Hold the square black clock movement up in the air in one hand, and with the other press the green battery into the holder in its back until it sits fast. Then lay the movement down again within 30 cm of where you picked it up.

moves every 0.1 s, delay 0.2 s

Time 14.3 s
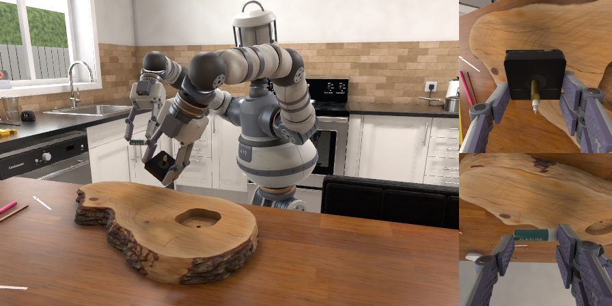C514 R448541467494576435599498488048e458510570 L468550425453582533578556472055e538502459

R498484516499495500500 L494493527520496501500
R497484516499495500500 L493493526520497500500
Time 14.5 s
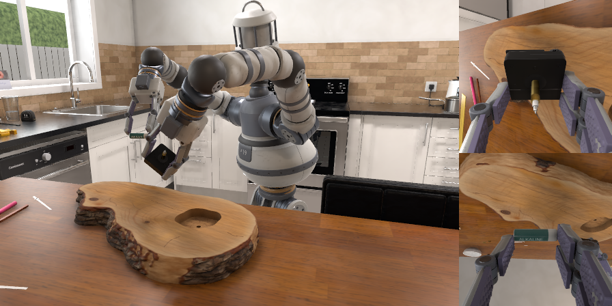C514 R447538469496575434600497491048e456510572 L467549429451578540578559480055e539502458

R497483516498494500500 L493493525521497500500
R497484516498494499500 L493494525521497499500
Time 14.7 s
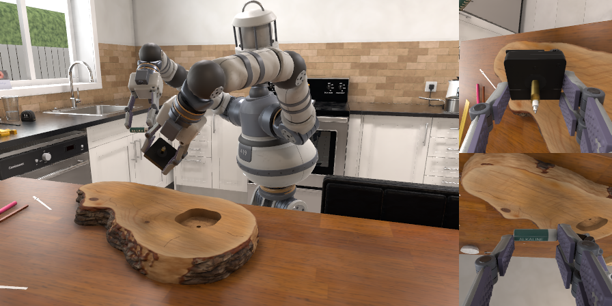C514 R447534473499574433600498496048e454509577 L466547436450569551578562493055e539503457

R497484516498494500500 L493494526521498499500
R498484516499495500500 L492493526520499499500
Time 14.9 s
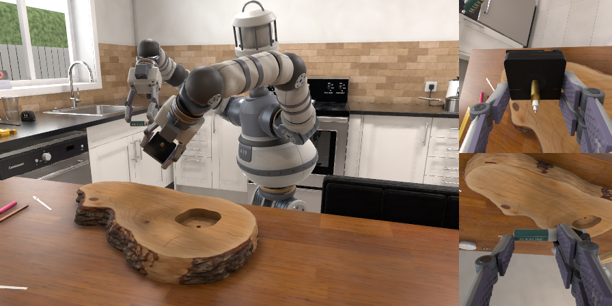C514 R446531477502573432600497500048e452508580 L464546441449562560579561504055e539504456

R498484517499495500500 L492493525520499498500
R498485517498494500500 L492494525520500497500
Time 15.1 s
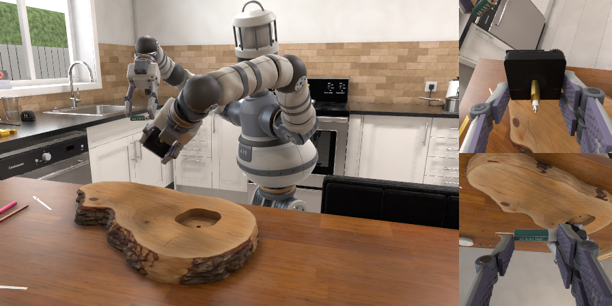C514 R445527480504572431600498504048e451508583 L462544447449553567579560514055e539505456

R497485517498494500500 L493494525520500497500
R497485517498494500500 L492493525520501497500
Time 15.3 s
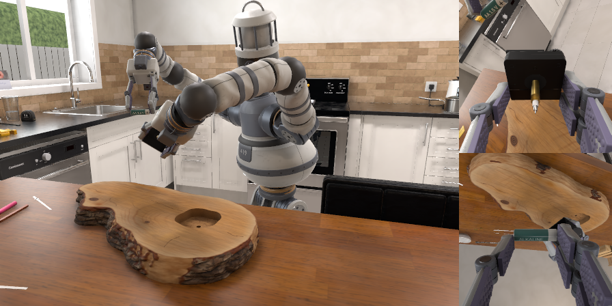C514 R445525483506572431600498507048e451507585 L461543451449546572580557520055e539506455

R497485517498495500500 L492492524520501497500
R497486518498495500500 L492493524520502496500
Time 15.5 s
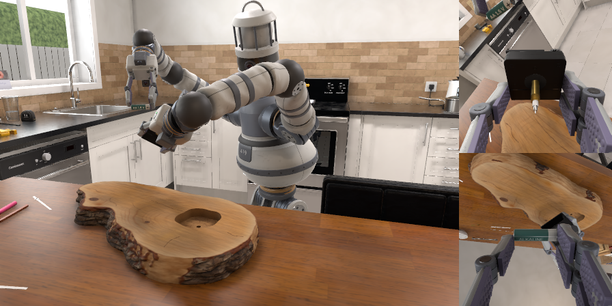C514 R444522486509571430599498511048e449507588 L460542456450537578581551528055e538507455

R498486518498494500500 L492493525520503495500
R498486518498494500500 L492492524520504495500
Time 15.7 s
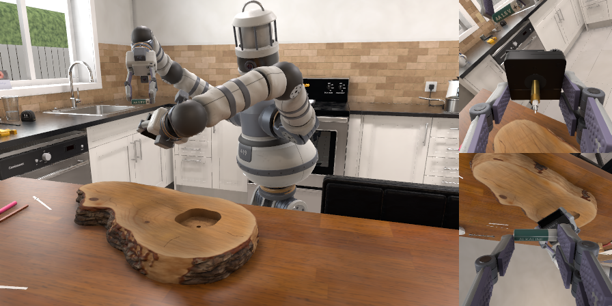C514 R444519490512569429599498514048e449507590 L458540461452526583583545534055e537509454

R498487518498495500500 L492491524519504495500
R499489518498495500500e495503511 L491490523519504496500
